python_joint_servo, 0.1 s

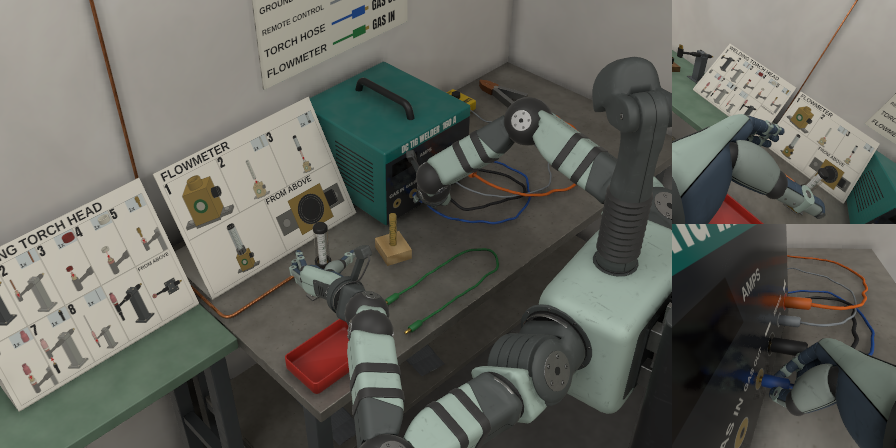R joints 113 8 32 80 64 5 109, 626 -268 61, 73 -1 -69, -31 -90 -31, 1, tips 8 31 103, 13 51 105, 6 38 53, -8 36 47. L joints 148 83 46 139 29 25 22, 489 202 296, 51 -83 -23, -83 -54 12, 81, tips 13 10 103, 18 -89 104, 3 -89 105, -11 -90 102. Torso joints 723. Base. Camera -298 1012 1322, 52 -56 -65, -76 -65 -6
right.servo_j([1.966, 0.141, 0.562, 1.401, 1.114, 0.086, 1.906])
right.gripper.move(0.001)
right.move_thumb(0.008, 0.031, 0.103)
right.move_index(0.013, 0.051, 0.105)
right.move_middle(0.006, 0.038, 0.053)
right.move_ring(-0.008, 0.036, 0.047)
left.servo_j([2.589, 1.455, 0.797, 2.418, 0.514, 0.444, 0.377])
left.gripper.move(0.081)
left.move_thumb(0.013, 0.010, 0.103)
left.move_index(0.018, -0.089, 0.104)
left.move_middle(0.003, -0.089, 0.105)
left.move_ring(-0.011, -0.090, 0.102)
torso.move(0.723)
base.move(0.000, 0.000, 0.000)

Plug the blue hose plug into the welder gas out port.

right.servo_j([1.954, 0.135, 0.554, 1.368, 1.104, 0.088, 1.892])
right.gripper.move(0.000)
right.move_thumb(0.016, 0.052, 0.094)
right.move_index(0.018, 0.026, 0.093)
right.move_middle(0.006, 0.037, 0.053)
right.move_ring(-0.008, 0.035, 0.048)
left.servo_j([2.585, 1.448, 0.795, 2.413, 0.507, 0.445, 0.376])
